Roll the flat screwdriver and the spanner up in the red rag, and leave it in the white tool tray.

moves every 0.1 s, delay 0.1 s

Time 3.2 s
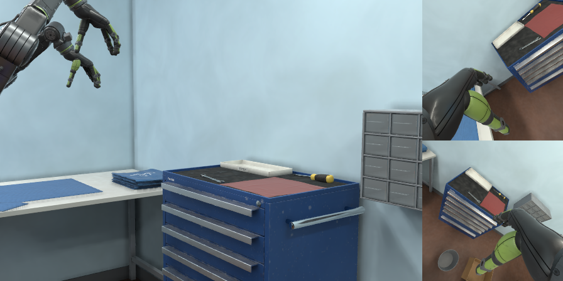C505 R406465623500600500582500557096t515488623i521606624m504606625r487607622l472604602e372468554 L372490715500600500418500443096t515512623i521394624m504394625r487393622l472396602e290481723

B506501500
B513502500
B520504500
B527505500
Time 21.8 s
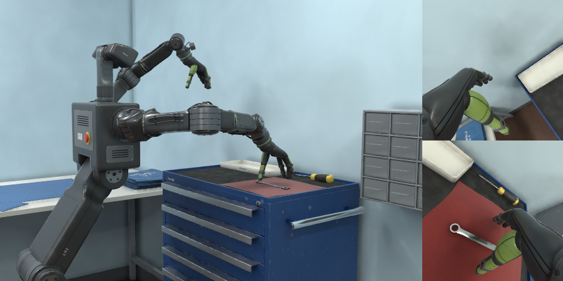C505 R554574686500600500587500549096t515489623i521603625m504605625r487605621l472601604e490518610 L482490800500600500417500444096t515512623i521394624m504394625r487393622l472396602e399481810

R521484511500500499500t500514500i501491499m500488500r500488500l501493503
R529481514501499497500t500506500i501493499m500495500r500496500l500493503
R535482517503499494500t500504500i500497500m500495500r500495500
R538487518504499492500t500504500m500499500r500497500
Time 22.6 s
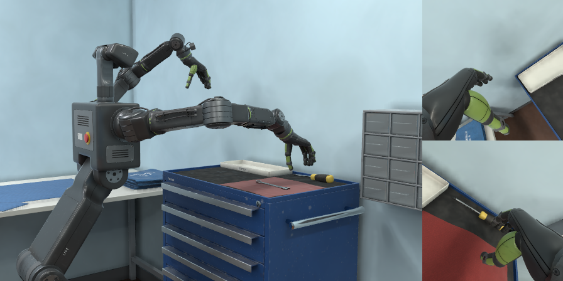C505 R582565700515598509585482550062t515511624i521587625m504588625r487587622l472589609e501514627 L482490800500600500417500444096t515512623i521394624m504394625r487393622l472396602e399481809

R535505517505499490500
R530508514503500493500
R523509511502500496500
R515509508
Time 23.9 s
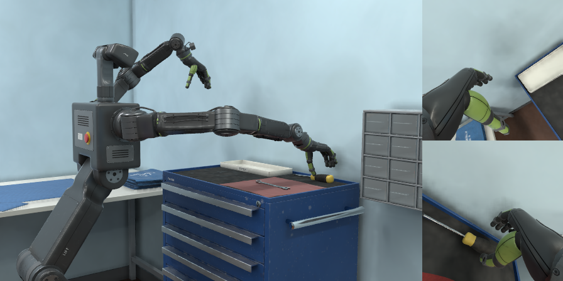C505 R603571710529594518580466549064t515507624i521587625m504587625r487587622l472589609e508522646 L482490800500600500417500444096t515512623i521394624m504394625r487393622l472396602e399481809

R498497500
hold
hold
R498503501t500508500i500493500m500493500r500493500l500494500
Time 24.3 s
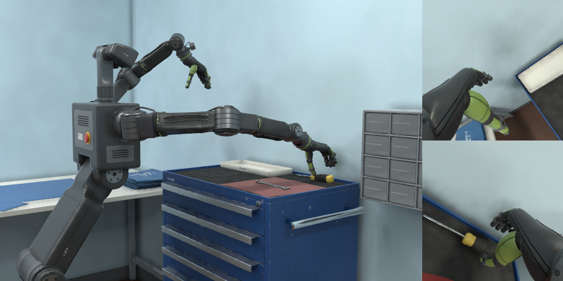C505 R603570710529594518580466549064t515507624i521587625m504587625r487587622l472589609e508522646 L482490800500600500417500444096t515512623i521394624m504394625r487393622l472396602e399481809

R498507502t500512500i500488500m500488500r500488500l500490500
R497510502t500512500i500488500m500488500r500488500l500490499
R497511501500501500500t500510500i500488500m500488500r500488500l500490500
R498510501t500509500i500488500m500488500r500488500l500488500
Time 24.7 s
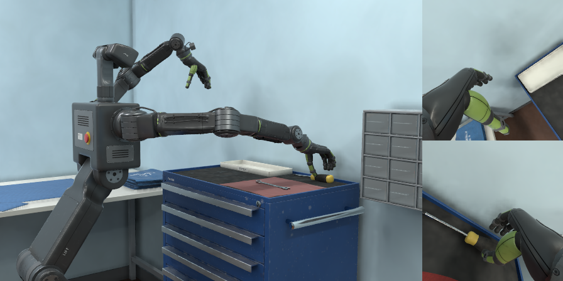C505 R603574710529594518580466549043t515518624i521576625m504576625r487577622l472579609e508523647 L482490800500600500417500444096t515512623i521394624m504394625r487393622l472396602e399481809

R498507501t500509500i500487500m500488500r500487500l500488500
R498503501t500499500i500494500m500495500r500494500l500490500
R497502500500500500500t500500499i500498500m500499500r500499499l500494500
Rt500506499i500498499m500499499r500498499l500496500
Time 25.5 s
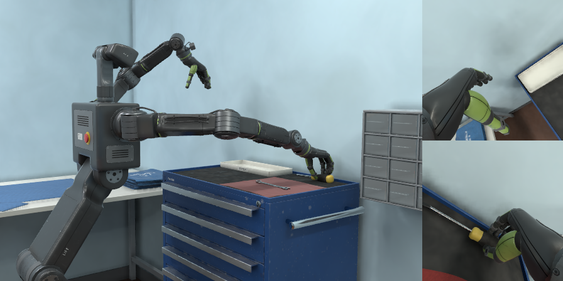C505 R603577711530594518580465548024t516526624i521564626m504566625r487565621l472561609e508524647 L482490800500600500417500444096t515512623i521394624m504394625r487393622l472396602e399481809

R497495499t500512497
R495489498
R489481493
R481475488500500501500
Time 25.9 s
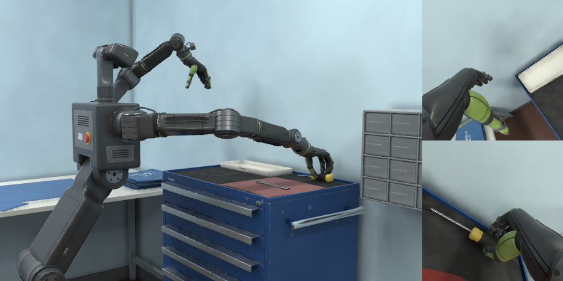C505 R603576710529594517581466549024t516526624i521563626m503566626r487565621l472561609e508523646 L482490800500600500417500444096t515512623i521394624m504394625r487393622l472396602e399481809

R472477481499499503500
R465483476498498504500
R461491472496498507500
R459496471494497509500
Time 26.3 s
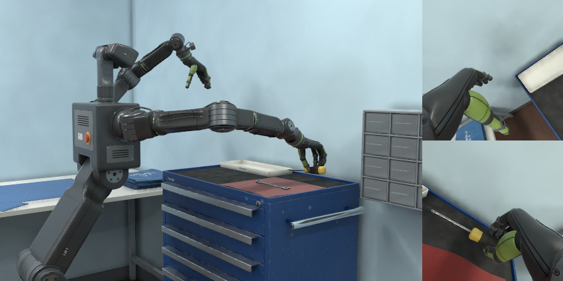C505 R592567702527595516581469550023t516526624i521563626m503565626r487565621l472561609e503517632 L482490800500600500417500444096t515512623i521394624m504394625r487393622l472396602e399481809

R458499471494496510500e482498468
R458500471494496510500t499512497m501495498e482499471
R458500471494496510500
R459502472494496510500
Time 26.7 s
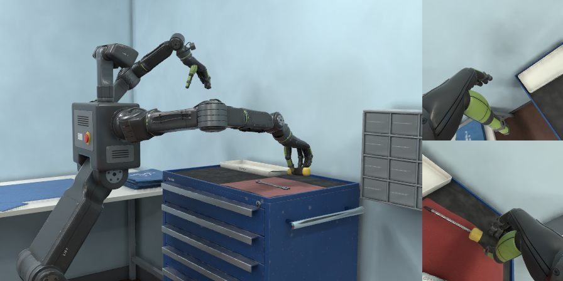C505 R575566689513599508581484556023t516526624i521563626m504565626r487565621l472561609e495516616 L482490800500600500417500444096t515512623i521394624m504394625r487393622l472396602e399481809

R462506474495496509500
R467511477496497507500
R474516482497498504500
R480518487
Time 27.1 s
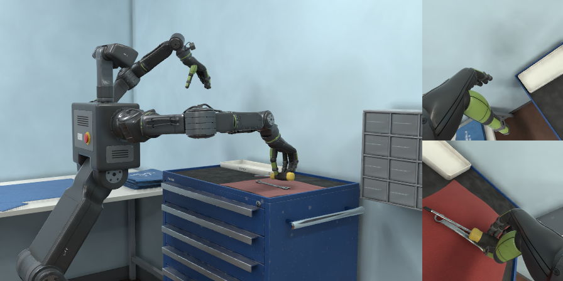C505 R558570677502600501580498560023t515526624i521563626m504565626r487565621l472561609e486521605 L482490800500600500417500444096t515512623i521394624m504394625r487393622l472396602e399481809

R487516492
R493511496500500501500
R496505499
hold
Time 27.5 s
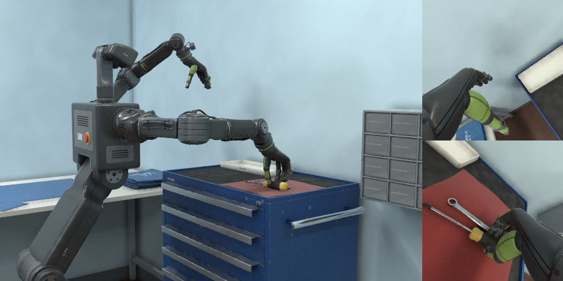C505 R553576673500600500579499561023t515526624i521563625m504565625r487564621l472561609e482524601 L482490800500600500417500444096t515512623i521394624m504394625r487393622l472396602e400481809

hold
hold
R499503501
R499503503499499501500 B500500498
R499504505 B500500495
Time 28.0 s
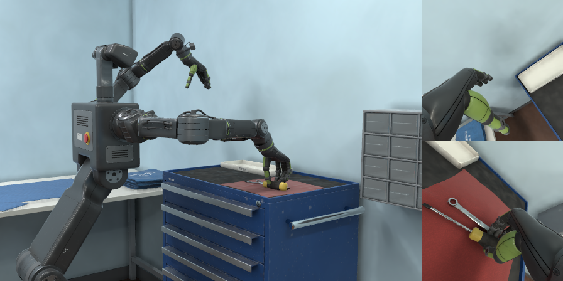C505 R553576673500600501579499561023t515525624i521562625m504565625r487564621l472561609e482524601 L482490800500600500417500444096t515512623i521394624m504394625r487393622l472396602e400481809

R499504507500499501500 B500500493
R500503510500498501500 B500500491
R500503513499497501500 B500500488
R501503516499497501500 B500500486
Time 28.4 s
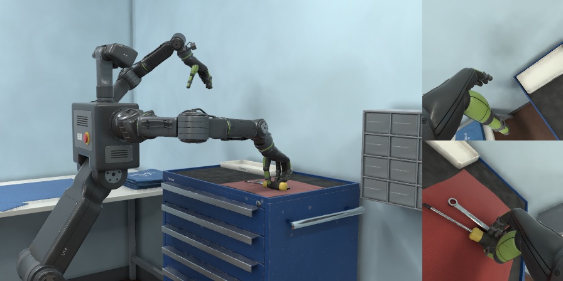C505 R553576673500600501579500561023t515525624i521562625m504565625r487564621l472561609e482523602 L484490798500600500416500446096t515512623i521394624m504394625r487393622l472396602e402481809

R501503517500497500500 B500500485
R501503519500497500500 B500500483
R502503521499496501500 B500500481
R502503523499495501500e515489517 B500500480
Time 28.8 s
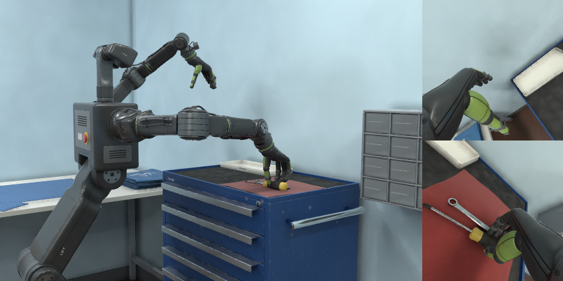C505 R553576673500600501579499561023t515525624i521562625m504565625r487564621l472561609e482521602 L488490794500600500413500450096t515512623i521394624m504394625r487393622l472396602e407481808

R502503525499495500500e515491517 B500500479
R502503525500496500500e515494517 B500500478
R503504526500496501500 B500500477
R503503526499495501500 B500500477
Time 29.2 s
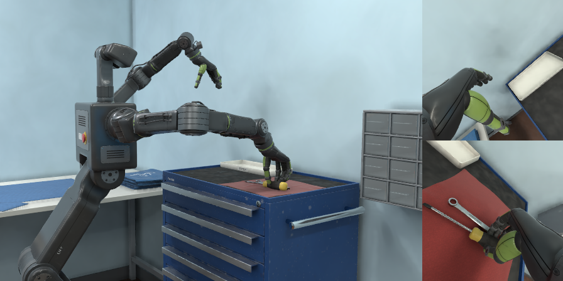C505 R553576673500600500579500561023t515525624i521562625m504565625r487564621l472561609e482518603 L494490787500600500410500456096t515512623i521394624m504394625r487393622l472396602e414481807

R502503527499495501500 B500500477
R502503527500495500500 B500500477
R503503526500495500500 B500500477
R502503525499496500500 B500500477
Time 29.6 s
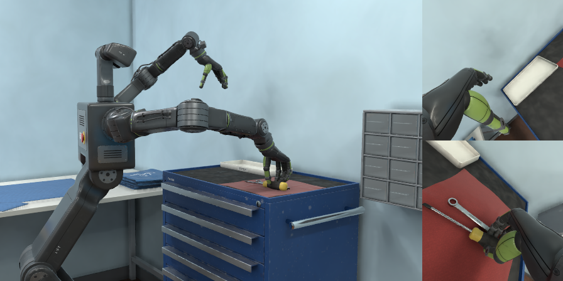C505 R553576673500600500579500561023t515525624i521562625m504565625r487564621l472561609e481516604 L500490780500600500407500462096t515512623i521394624m504394625r487393622l472396602e421481806

R502503525499496500500 B500500478
R502503524500496501500 B500500479
R502503522500496501500e512496518 B500500481
R502503520499496500500 B500500482
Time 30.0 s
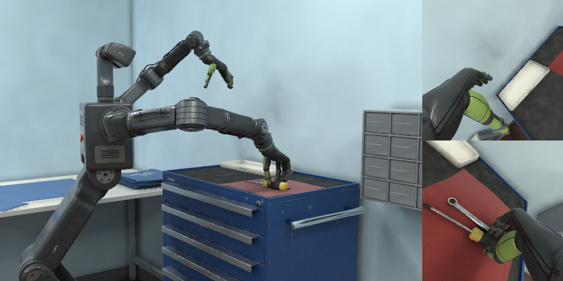C505 R553576673500600500579500561023t515525624i521562625m504565625r487564621l472561609e480515605 L505490772500600500405500469096t515512623i521394624m504394625r487393622l472396602e428481803

R502503518499496500500 B500500484
R501503516500497501500 B500500486
R501503513500498501500 B500500488
R500503511499498500500 B500500490
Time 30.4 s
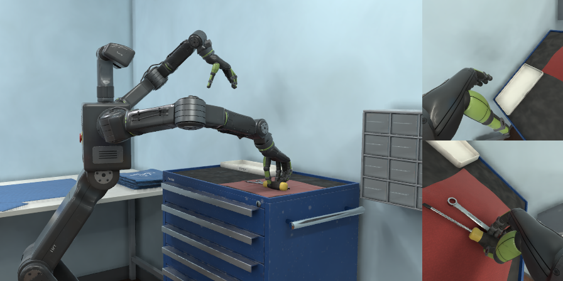C505 R553576673500600500579500561023t515525624i521562625m504565625r487564621l472561609e480513606 L508490766500600500404500473096t515512623i521394624m504394625r487393622l472396602e433481801

R500503509499498500500t499512497r501500501 B500500492
R499503506 B500500495
R499503503 B500500497
Rr500498500
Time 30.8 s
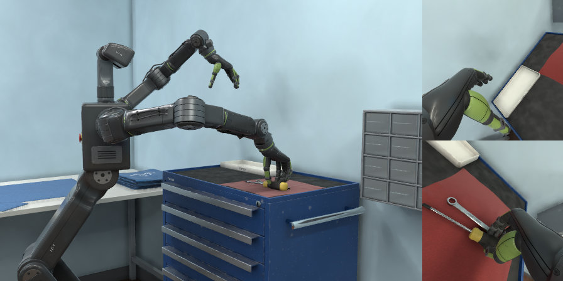C505 R553576673500600500579500561023t515525624i521562625m504565625r488565622l472561609e479513607 L510490763500600500403500476096t515512623i521394624m504394625r487393622l472396602e436481800

hold
R498503500
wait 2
R499499500500500500500
hold
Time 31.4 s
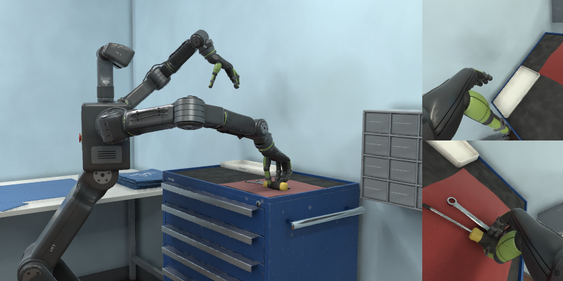C505 R553576673500600500579500561023t515525624i521562625m504565625r488564622l472561609e479513607 L510490763500600500403500476096t515512623i521394624m504394625r487393622l472396602e436481800

hold
Rt500513497r500497499
hold
R499498501
hold
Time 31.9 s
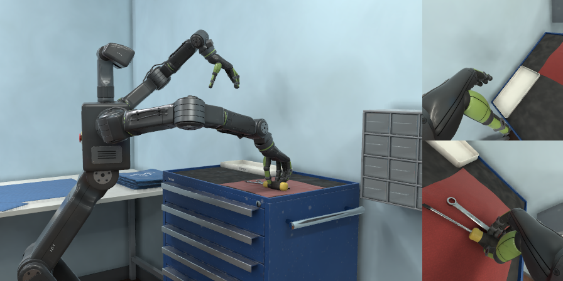C505 R553576673500600500579500561023t515525624i521562625m504565625r488564622l472561609e479513606 L510490763500600500403500476096t515512623i521394624m504394625r487393622l472396602e436481800

hold
hold
R498499500t500511498i500495498m500497499r500498499 L498510490500506500500t500498501i500502501m500502500r500502500l500502501
Rt500505499i500498499m500498499r500499500 L497522479500512500500t500489501i500512501m500512500r500512500l500509505
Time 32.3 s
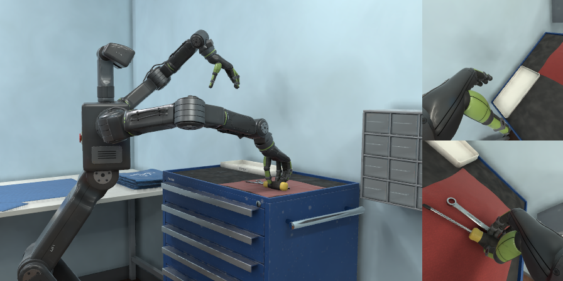C505 R553576673500600500579500561023t515525624i521562625m504565625r488564622l472561609e479513607 L510490762500600500403500477096t515512623i521394624m504394625r487393622l472396602e436481800

R499498501t500499500i500501500m500501500r500501500 L497534469500517500500m500512500r500512500l500508504
R499495501t500498500i500503500m500503500r500503500l500503500 L497541463500520500500t500487500i500512500m500512500r500512500l501507503
R499488501t500498500 L497544459500522500500t500488500i500511500m500512500r500512500l501511503
R498482500500501500500 L496544458499523500500t500487500i500512500m500512500r500512500l500513502e514522501
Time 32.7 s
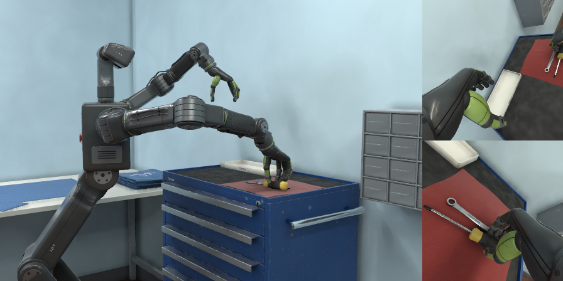C505 R553575673500600500579500561027t515523624i521564625m504567625r487566622l472562609e479513606 L509506748500600500400500504074t515498624i521409626m504408625r488408622l473408608e439488803

R497479496500506500500t500501500i500504500m500502500r500504500l500509500 L495545458499523500500t500486500i500511500m500512500r500512500l499511500e515522498
R494480491500513500500t500502500 L495545459500522500500t500488500i500511500m500512500r500512500e517524494
R492486485500521500500 L496546458500522500500t500490500i500512500m500512500r500512500l500508499e518525491
R490494480500528500500 L497545458499523500500t500492500i500506500m500505500r500505500l500504500
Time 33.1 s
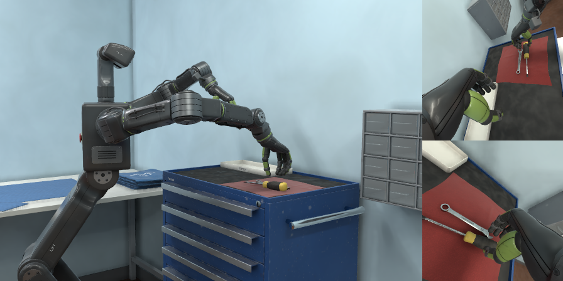C505 R552567670500600500587500549030t515524624i521568625m504569625r487570622l472571609e477509605 L508526729500600501407500538042t515482624i521425626m504424625r488424622l472422609e446498802

R489498477500532500500 L497544459499523500500t500498500i500504500m500505500r500504500l500505500
R488500477500533500500r500499500 L496544459500522500500t500497500i500502500
R488499477499533501500l501500500 L496545459500522500500t500495499i500505499m500503499r500502500
R488500477499533501500 L497544461499522500500t500498500i500501500m500501500
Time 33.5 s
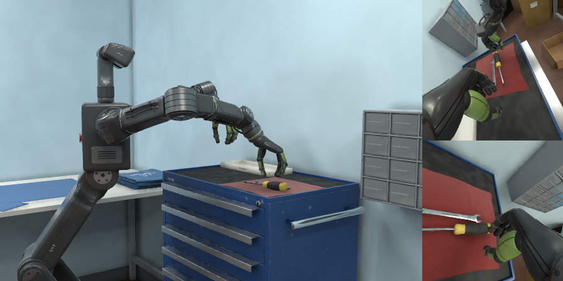C505 R547567659501600500600499504029t515525624i521569625m504569625r487570622l472572609e472506601 L507546710500600501426499567030t515476624i521431626m504431625r488430622l472428609e455510795

R489502477500534500500e502503501 L500541465499518499500
R489503477500534500500e504504503 L503537470500512499500
R488505478499533501500 L506532476500506500500
R489505479499531501500 L508527481
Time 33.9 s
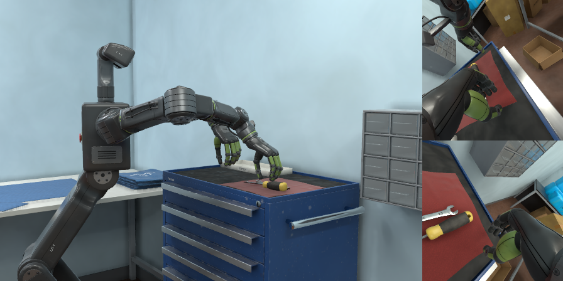C505 R543568648501600500589500454029t515525624i521569625m504569625r487569622l473572609e472506600 L508564695500600501444499583028t515475624i521432626m504431625r488430622l472428609e461522785

R491505484500524500500 L508521486e505510483
R493503489500517500500 L506515490500500499500e504507486
R496501495499509501500 L503507495e502505492
R498500499 Le501501497
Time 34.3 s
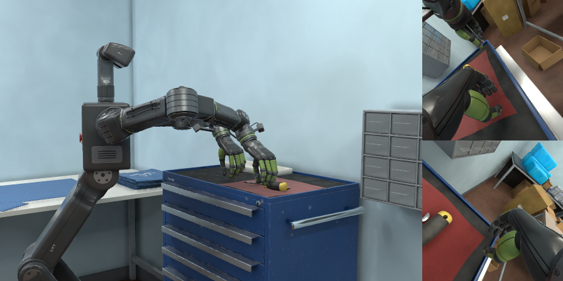C505 R540570642501600500569500428029t515525624i521569625m504569625r487569622l473572609e473506601 L512573689500600501444499583028t515475624i521432626m504431625r488430622l472428609e464527777

hold
hold
hold
hold
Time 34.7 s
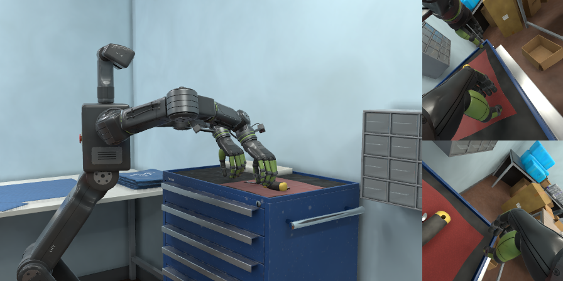C505 R540570642500600500569500428029t515525624i521569625m504569625r487569622l473572609e474507602 L512573689500600500444500583028t515475624i521432626m504431625r488430622l472428609e464527777

L498498501
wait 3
R500504505 L498503502
R503514514501499499500 L499510503499500500500
R504520518 L500515503
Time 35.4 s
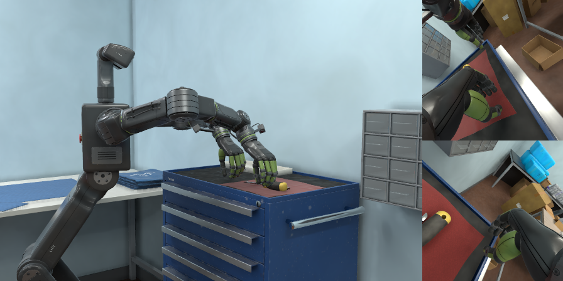C505 R540571642500600500569500428029t515525624i521569625m504569625r487569622l473572609e474507603 L512573689500600500444500583028t515475624i521432626m504431625r488430622l472428609e464528777

R503520513 L500515503
R500514506 L499511502
R499507502 L498506500
R498503500 L498503500
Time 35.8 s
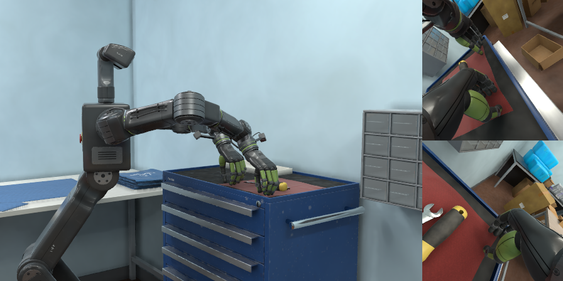C505 R542580648500600500570500428029t515525624i521569625m504569625r487569622l473572609e478510607 L512580690500600500444500583028t515475624i521432626m504431625r488430622l472428609e463532778

R498503500 L498503500
L499504501i500499500
hold
Ri500500501 Lm500499500
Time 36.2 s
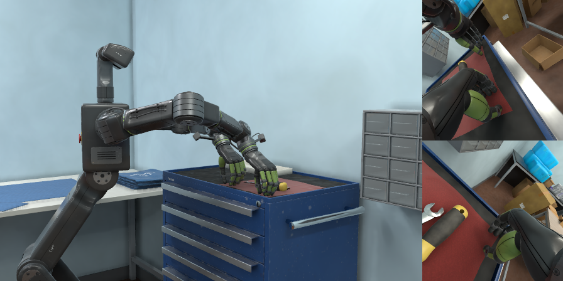C505 R542580648501600501570500428029t515525624i521569625m504569625r487569622l473572609e478510607 L512580690501600499444501583028t515475624i521432625m504432625r488430622l472428609e463532778

hold
Rt500500501 Li501498500
Lt500501500
Ri500501500
R498503501t500506500i500494500m500495500r500494500l500495500 L499503500t500496500i500503500m500504500r500505500l500505500
R497502502 L500502499
R497501503t501507500i500494500m500495500r500494500l500495500 L501501498t500495500i500503500m500505500r500505500l500505500
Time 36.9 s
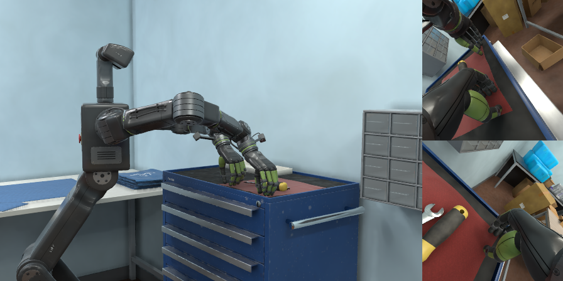C505 R542580648501600501570500428027t514526625i521567626m504568625r487568622l473571609e478510607 L512580690500600499444501583028t515475624i521432625m504432625r488431622l472429609e464532778

R497501503t501507499i500493499m500495500r500494500l500495500 L501501498t500495500i500504500m500505500r500505500l500505500
R497501503t501506499i500494499m500495500r500494500l500495500 L501501498t500495500m500505500r500505500l500505500
R497500503t500506500i500495500m500495500r500494499l500495500 L501501498t500494500i500503501m500505500r500505500l500505500
R497500503i500496500m500495500r500494499l500495500 L501500498t500494499i500504500m500505500r500505500l500505500
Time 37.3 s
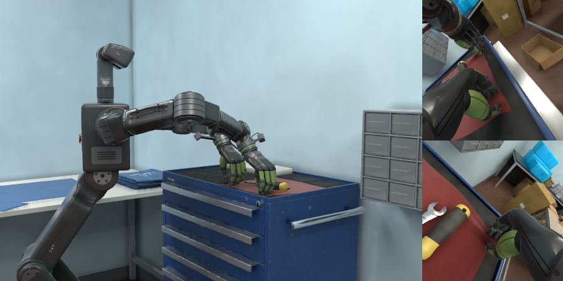C505 R542580649501600501570500428011t515533624i521558625m504561625r487559622l473564609e479510608 L513580689500600500444500583019t515472625i521436625m504438625r488438622l472437609e464532776

R497500504t500504500i500496500m500495500r500494500l500495500 L501500498t500493499i500505500m500505500r500505500l500505500
R497500504t501506500i500495500m500495500r500495500l500495500 L501500498t500495500i500505500m500505500r500505500l500505500
R497500504t501505500i500495500m500495500r500495500l500495500 L501500498t500496500i500504500m500505500r500506500l500505500
Rt501505500i500495500m500495500r500495500l500494500 L500501499t500496500i500504500m500505500r500506500l501505500
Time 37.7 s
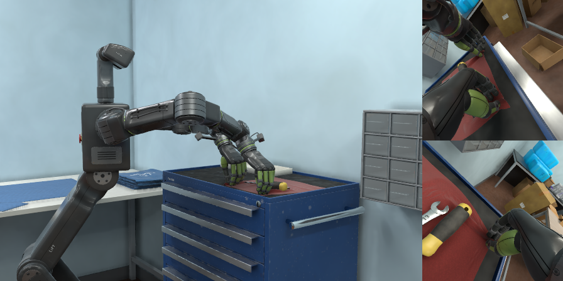C505 R541580650501600501570500428000t514539625i521554625m504554625r487552622l472557609e479510608 L514580687500600500444500583006t515464624i521442625m504445625r488445622l472443609e464532775

Rt501507500i500494499m500495500l500494500 Lt500495500i500504500m500505500r500506500l501506500
Ri500494498m500494499l500495500 Lt500494500i500504500m500505500
R498501501t501508497i499494498m500497498 L499501500t500493500i500505500m500504500l500503500
Rt502516494i498490496m500494497 Lt500492499i500505499
